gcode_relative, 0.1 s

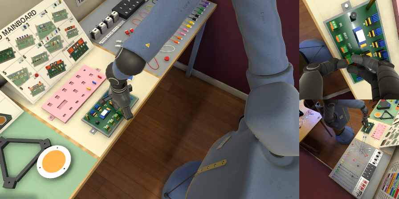R 572 24 772, 3 -1 -100, 91 -41 4, 1, tips 0 -14 159, 15 14 161, -15 5 158. Base. Camera 233 352 1618, 27 -44 -85, -83 -56 3

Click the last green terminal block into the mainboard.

G91 G1 X0.0 Y-0.1 Z-0.5 A0.0 B0.0 C0.0 S0.0
M100 (thumb) 0.0 4.7 -3.0
M100 (index) 0.0 -4.0 -2.6
M100 (middle) 0.0 -3.9 -2.5
